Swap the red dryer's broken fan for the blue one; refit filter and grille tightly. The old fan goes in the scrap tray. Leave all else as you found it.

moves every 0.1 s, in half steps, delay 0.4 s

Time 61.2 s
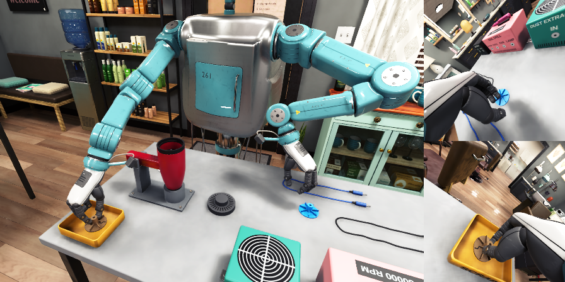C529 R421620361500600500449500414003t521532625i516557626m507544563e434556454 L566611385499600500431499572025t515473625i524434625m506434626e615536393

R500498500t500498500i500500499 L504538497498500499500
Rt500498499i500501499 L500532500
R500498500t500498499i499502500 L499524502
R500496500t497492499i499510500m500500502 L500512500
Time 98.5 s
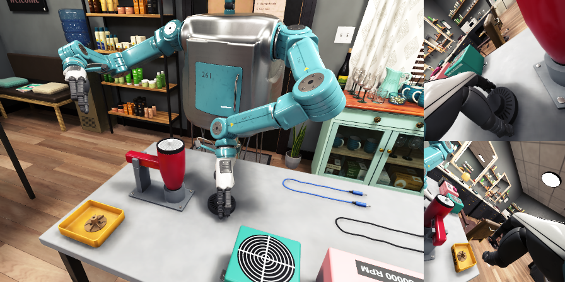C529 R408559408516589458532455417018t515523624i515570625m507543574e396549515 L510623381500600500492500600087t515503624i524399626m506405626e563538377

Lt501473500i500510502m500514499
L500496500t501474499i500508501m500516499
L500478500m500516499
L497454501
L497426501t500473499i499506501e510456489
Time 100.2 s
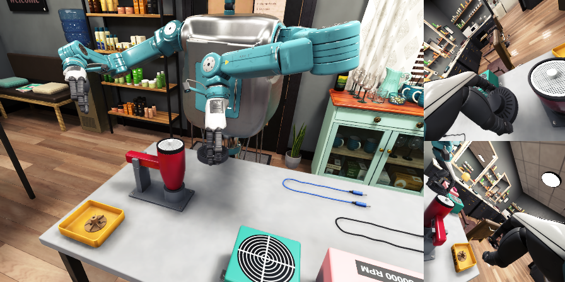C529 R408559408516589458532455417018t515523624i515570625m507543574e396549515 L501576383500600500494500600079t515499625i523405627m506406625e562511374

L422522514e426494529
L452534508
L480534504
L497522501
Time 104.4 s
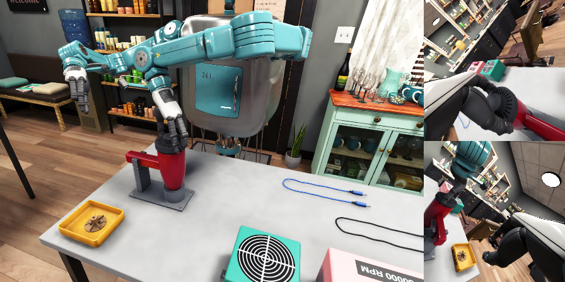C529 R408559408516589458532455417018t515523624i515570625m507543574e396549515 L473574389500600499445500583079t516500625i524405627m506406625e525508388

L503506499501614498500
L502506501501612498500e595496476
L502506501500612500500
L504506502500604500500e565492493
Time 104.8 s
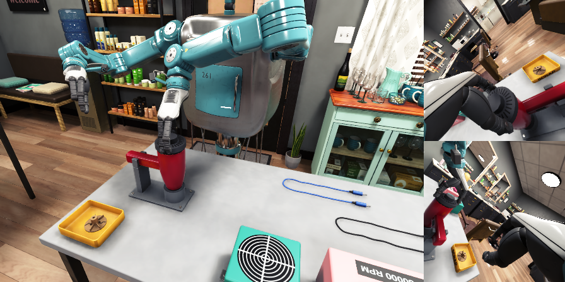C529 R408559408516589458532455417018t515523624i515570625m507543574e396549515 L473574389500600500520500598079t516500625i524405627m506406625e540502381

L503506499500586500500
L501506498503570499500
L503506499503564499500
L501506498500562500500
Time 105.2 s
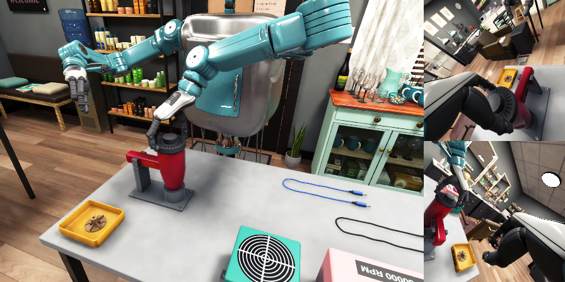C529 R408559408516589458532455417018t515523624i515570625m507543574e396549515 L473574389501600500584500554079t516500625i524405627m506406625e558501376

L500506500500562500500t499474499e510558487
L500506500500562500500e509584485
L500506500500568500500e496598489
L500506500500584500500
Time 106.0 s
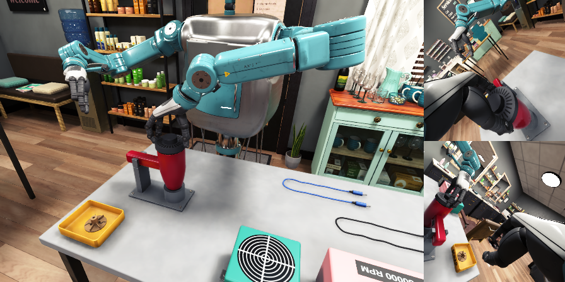C529 R408559408516589458532455417018t515523624i515570625m507543574e396549515 L473575388500600500592500460079t517500625i524405627m506406625e564513374

L500506500498614499500e387494542
L500506500498614499500
L500506500498612499500
L500506500498612499500e414488556
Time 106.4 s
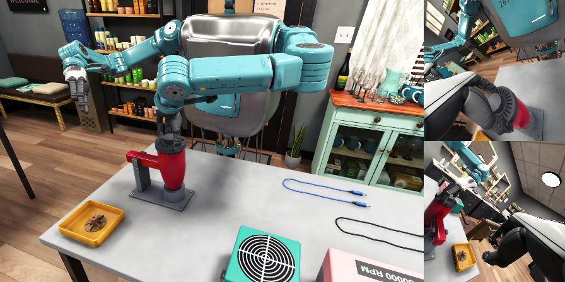C529 R408559408516589458532455417018t515523624i515570625m507543574e396549515 L473575388500600500541500409079t516499625i524404627m506406625e549522376

L500504500498608499500
L500504500498592499500e454480536
L500504500500570500500
L501504498500540500500e488486512
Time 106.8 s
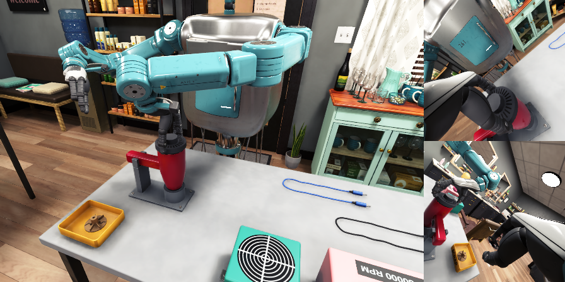C529 R408559408516589458532455417018t515523624i515570625m507543574e396549515 L473575389500600500463500407079t516499625i524404627m506406625e527522386

hold
hold
hold
L500500500500500500500
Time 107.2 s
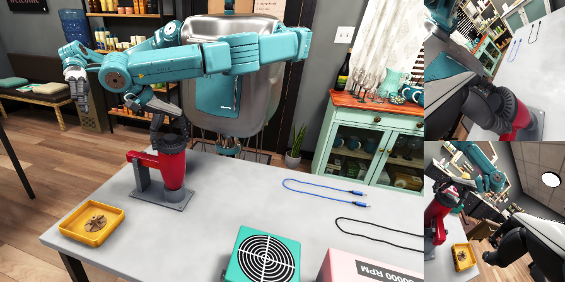C529 R408559408516589458532455417018t515523624i515570625m507543574e396549515 L473575389500600500415500448079t516499625i524405627m506406625e517518393

hold
hold
hold
hold
L500500500
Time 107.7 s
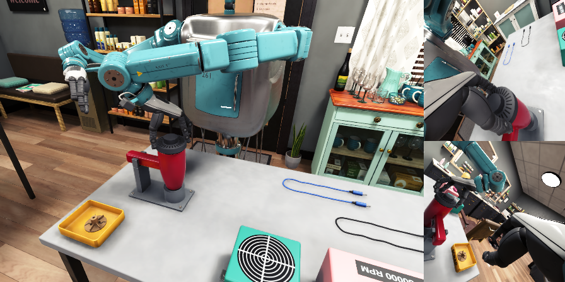C529 R408559408516589458532455417018t515523624i515570625m507543574e396549515 L473575389500600500412500453079t515499625i524405627m506406625e516517394

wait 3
L500502500t499484500i499503500m500509500
L500504500500498500500t500497500i500501500m500502500
L499502502t500501500i500499500m500499500
L499500502499496502500t500501500i500498499m500498500
L499498502499496502500t500501500m500497500
L499496502500490500500t500501501m500497500
L497496501500468500500t500507500i500495499m500492500
L498498499500442500500t500508499i500490497
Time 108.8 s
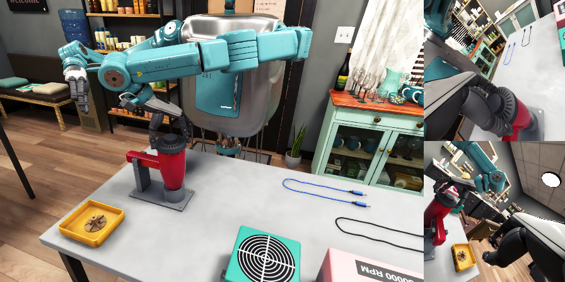C529 R408559408516589458532455417018t515523624i515570625m507543574e396549515 L474575389500600500412501452083t515502624i524405627m506405625e516517394

L501500498500418500500t500506499i500488496e540504468
L503502499500400500500i500492498
L501500498500392500500
L500500500502390501500e595498445
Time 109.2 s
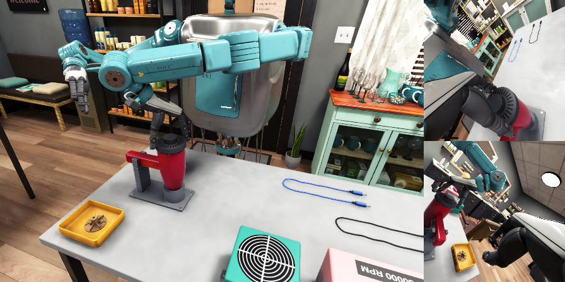C529 R408559408516589458532455417018t515523624i515570625m507543574e396549515 L473574389500600500421500439091t515507625i524403627m506399625e517517393

L500498500502388501500
L502498501500388500500i500501500
L502500501499390502500i500502501e608482467
L500500500501390503500
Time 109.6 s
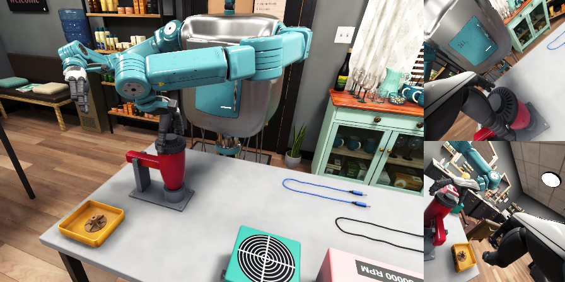C529 R408559408516589458532455417018t515523624i515570625m507543574e396549515 L473574389500600499480500402096t515511624i524395624m506396625e529519385

L500500500501396503500e580454489
L500500500499404502500
Re500500500 L501498503499418502500e527420508
L501498503502434501500
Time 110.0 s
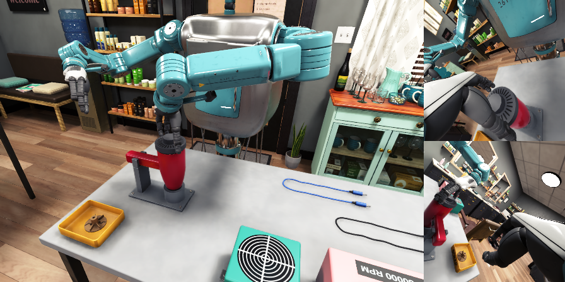C529 R408559408516589458532455417018t515523624i515570625m507543574e396549515 L473574389501600499557499418096t515511623i524395625m506396625e551516376

L500500500502444501500e487416523
L500500500502448501500e477428525
L501500503502448501500e486460516
L501500503501444498500e502510496
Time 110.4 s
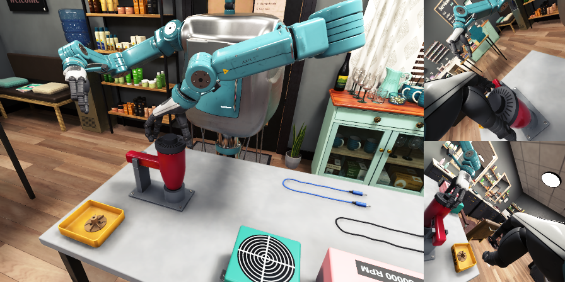C529 R408559408516589458532455417018t515523624i515570625m507543574e396549515 L473574389500600499595499469096t515511623i524396625m506396625e562504375

L500500500500440500500e509542485
L497500496499436502500e503548484
L497500496499422502500
L498498499500404500500
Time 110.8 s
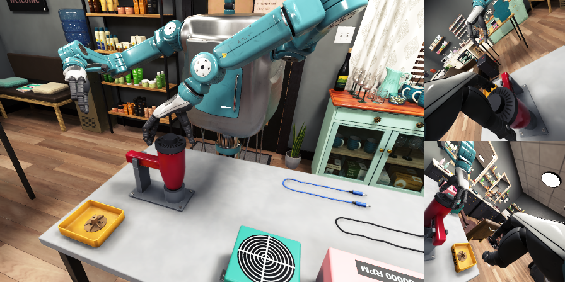C529 R408559408516589458532455417018t515523624i515570625m507543574e396549515 L474574389501600500600499506096t515511623i524396625m506396625e560490379

L497498501500394500500e423506512
L499500502500390500500
L500502500500388500500e404506530
L500502500498388499500
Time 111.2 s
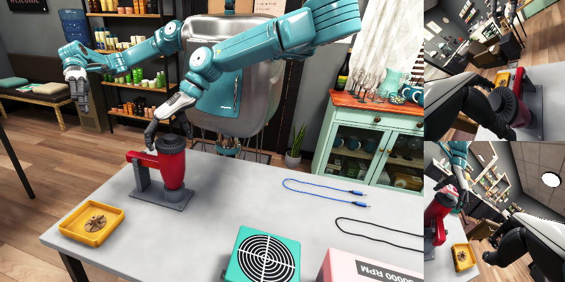C529 R408559408516589458532455417018t515523624i515570625m507543574e396549515 L473574389500600500584499554096t515511623i524396625m506396625e559498377

L500502500499388497500e408512541
L501502503501388498500e419514541
L501502503500390500500
L499502502500390500500e445550527
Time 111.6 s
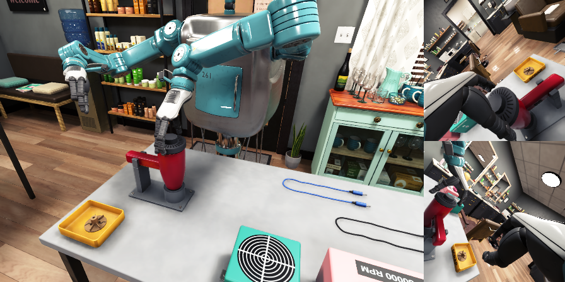C529 R408559408516589458532455417018t515523624i515570625m507543574e396549515 L473574389499600501521500598096t515511623i524396625m506396625e542500380

L500502500500402500500e460560519
L500504500498420499500
L501502498498450499500
L500500500500478500500
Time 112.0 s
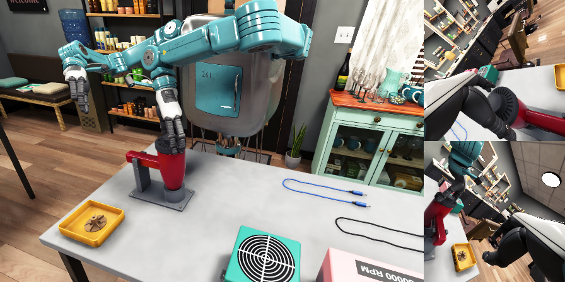C529 R408559408516589458532455417018t515523624i515570625m507543574e396549515 L473574389500600500444500583096t515511623i524396625m506396625e526504388

hold
hold
L500502500500502500500t500496501i500501500m500501500
L500500500500504500500t500492501i500505500m500505500
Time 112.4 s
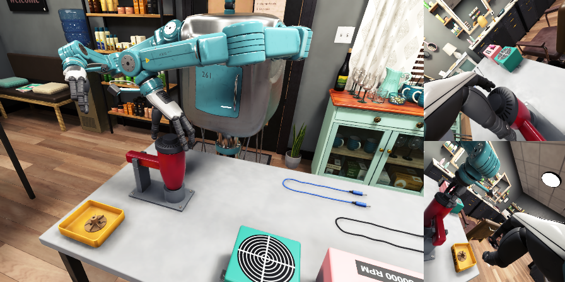C529 R408559408516589458532455417018t515523624i515570625m507543574e396549515 L473575389500600500411500546096t515511623i524396625m506396625e520513391

Li500505500
L501500498500504500500t500495500i500505500m500505500
L500500500500506500500t500496500i500505500m500505500
L500500500500512500500t500496500i500506500m500505500
L500500500500532500500t499500500i500505500m500505500
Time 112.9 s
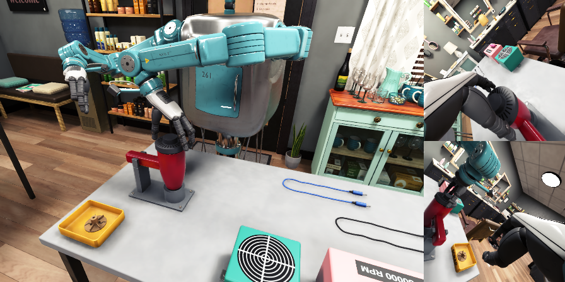C529 R408559408516589458532455417018t515523624i515570625m507543574e396549515 L473575389500600500411500546095t515507624i524398625m506397625e519513391

L500500500500556500500t499501500i500500501m500505500e519470489
L500500500500582500500t499493501i500503501m500502500e530454483
L500500500500600500500t501481501i500508501m500506500
L500500500500608500500t501471500i499514501m500511500
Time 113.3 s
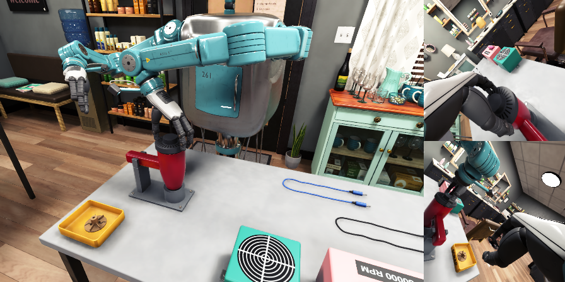C529 R408559408516589458532455417018t515523624i515570625m507543574e396549515 L473575389500600500414500551083t516502624i524405625m506404625e520513391

L500500500500610500500t501470499i499515500m500513499
L500500500500610500500
L500500500500610500500e587486466
L500500500500610500500
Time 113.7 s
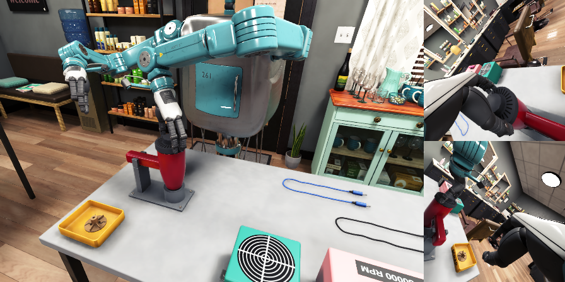C529 R408559408516589458532455417018t515523624i515570625m507543574e396549515 L473575389500600500453500588081t515501625i524406626m506405625e526506388

L500500500500610500500e593490476
L502500501500610500500
R500500500 L502500501500606500500
L500502500503592499500e548490496
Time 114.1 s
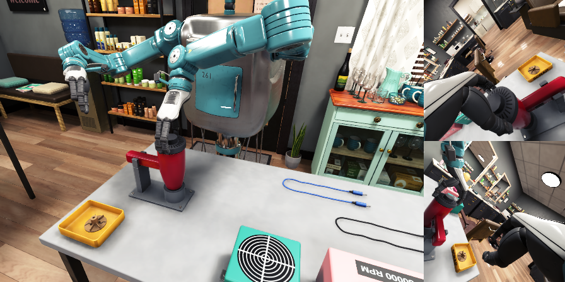C529 R408559408516589458532455417018t515523624i515570625m507543574e396549515 L473575389500600500530500595079t515500625i524406625m506406625e542502380

L501502498503576499500
L500502500500566500500
L498500499500562500500
L499500497500560500500e509534491
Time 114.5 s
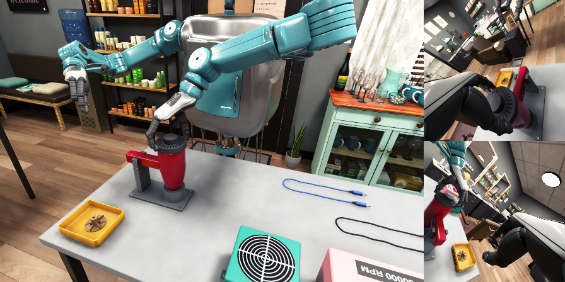C529 R408559408516589458532455417018t515523624i515570625m507543574e396549515 L473575389500600499589500546079t515499625i524406625m506406625e559501376

L498500499500560500500e511574485
L500500500500564500500t502472499i499515501e504592486
L500500500500578500500e481596493
L500500500500594500500
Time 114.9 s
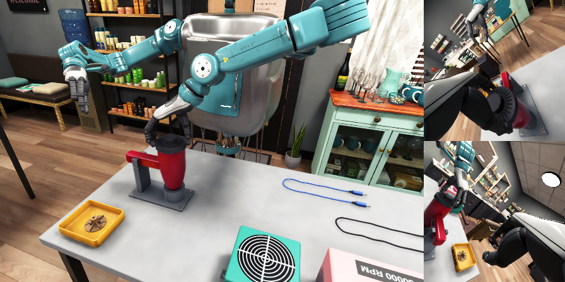C529 R408559408516589458532455417018t515523624i515570625m507543574e396549515 L473575389500600500600500497079t515499625i524406625m506406625e563498376

L500500500500606500500
L500500500500610500500
L501500503500612500500e399510527
L501500503499612502500
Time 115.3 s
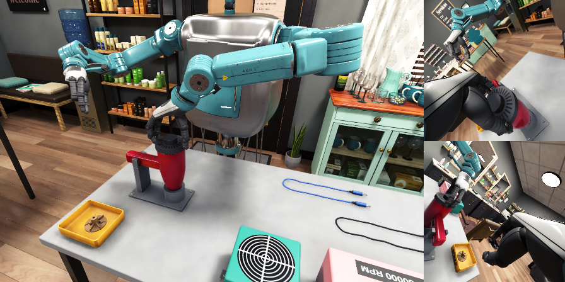C529 R408559408516589458532455417018t515523624i515570625m507543574e396549515 L473575389501600500588499452079t516499625i524406625m506406625e563515374

L500502500497612501500e390486545
L500502500498612499500
L500500500498612499500
L500500500498610499500e422486554
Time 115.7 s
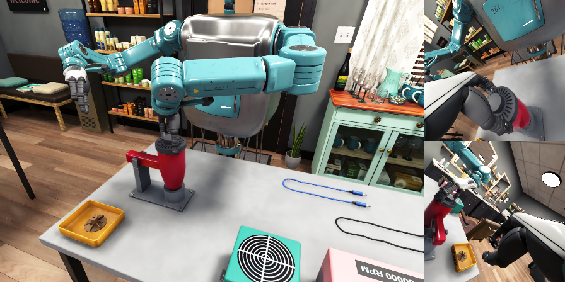C529 R408559408516589458532455417018t515523624i515570625m507543574e396549515 L473575389500600501529501404079t516500625i524406625m506406625e546523377

L501500498496598498500
L501500498496580498500e464476529
L501500498496550498500
hold
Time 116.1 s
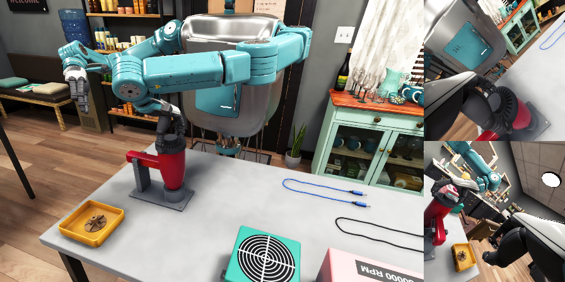C529 R408559408516589458532455417018t515523624i515570625m507543574e396549515 L473575389499600501452500412079t516500625i524406625m506406625e525521387

L501500498498504499500
hold
hold
Lt500483501i499509501m500508500
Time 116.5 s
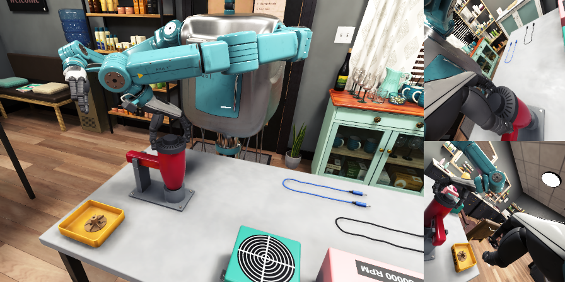C529 R408559408516589458532455417018t515523624i515570625m507543574e396549515 L473576389500600501412500452079t517500625i524406625m506406625e516518394

L501500498500498500500t500497500i500502500m500501500
Lt500501500i500499500m500499500
L500498500500496500500t500501500i500498500m500498500
L500498500500494500500t501501500i500498500m500498500
L500496500500490500500t501502500i500498500m500498500
L500498500500470500500t500507500i500496501m500493500
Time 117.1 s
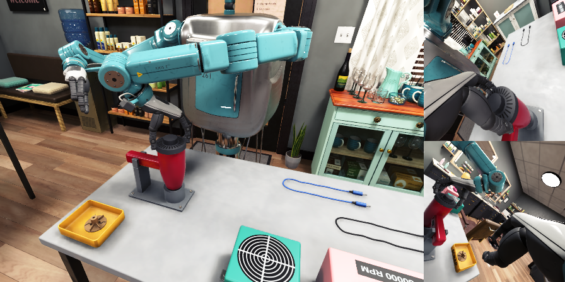C529 R408559408516589458532455417018t515523624i515570625m507543574e396549515 L473575389500600500412500453080t516501625i524406625m506406625e516518394

L500498500500444500500t499508499i500493500m500492500
L501500498500416500500e540504468
L503500499500400500500
L503500499500392500500e584500444
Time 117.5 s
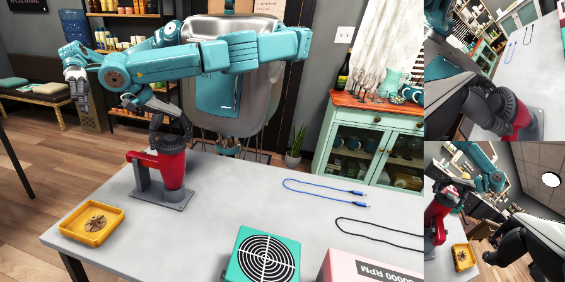C529 R408559408516589458532455417018t515523624i515570625m507543574e396549515 L473575389500600500414500449085t516503624i524403625m506403625e517518394

L500500500502390501500
L500498500502388501500e608494449
L500498500500388500500
L500498500499388502500
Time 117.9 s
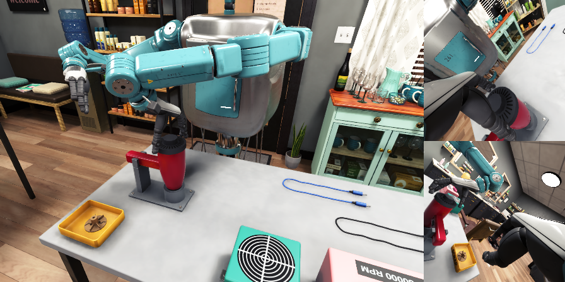C529 R408559408516589458532455417018t515523624i515570625m507543574e396549515 L473575389500600499453500412096t516511623i524397625m506395625e524519388

L499500502501390503500e599470478
L501500503501398503500
L502498501499404502500e554434499
L499498502499418502500e528422507
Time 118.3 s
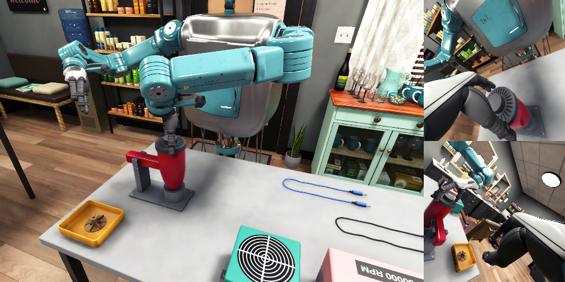C529 R408559408516589458532455417018t515523624i515570625m507543574e396549515 L473575389501600499530499405096t516511623i524397625m506395625e545518377

L499498502501434503500e504418515
L499500502502444501500
L502500501502448501500e481434522
L502500501503448499500e490464513
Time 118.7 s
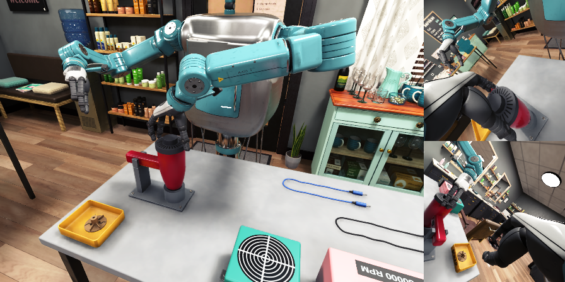C529 R408559408516589458532455417018t515523624i515570625m507543574e396549515 L473575389501600499587499451096t516511623i524397625m506395625e561509375

L501502503503444499500e502510496
L497500501500438500500e508548484
L499498497499434502500e503556484
L499498497499420502500
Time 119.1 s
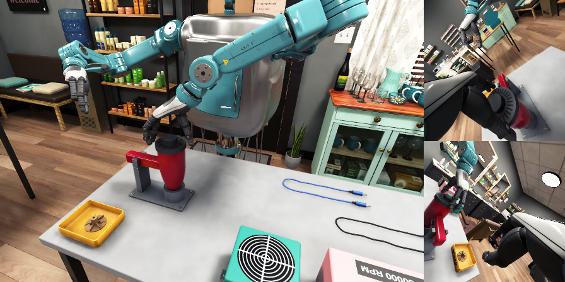C529 R408559408516589458532455417018t515523624i515570625m507543574e396549515 L473575389500600499600500492096t516511623i524397625m506395625e560493378

L498500499500402500500e443516504
L496498500500392500500
L498500499498388499500e403504523
L500502500498388499500
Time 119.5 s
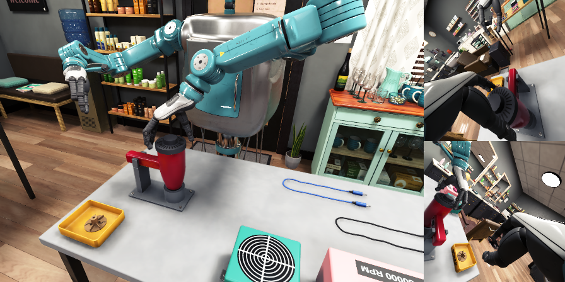C529 R408559408516589458532455417018t515523624i515570625m507543574e396549515 L474575389501600500594499534096t516511623i524397625m506395625e561499376

L500500500498388499500e406508535
L501502503500388500500e410508541
L501502503501390498500
L500502500501390498500e435526535
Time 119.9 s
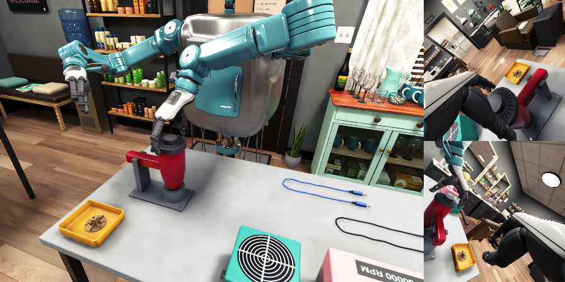C529 R408559408516589458532455417018t515523624i515570625m507543574e396549515 L473575389500600501547499588096t516511623i524397625m506395625e547501379

L500502500500390500500
L499502502498404499500e461556521
L499504502498422499500
L501504498500452500500
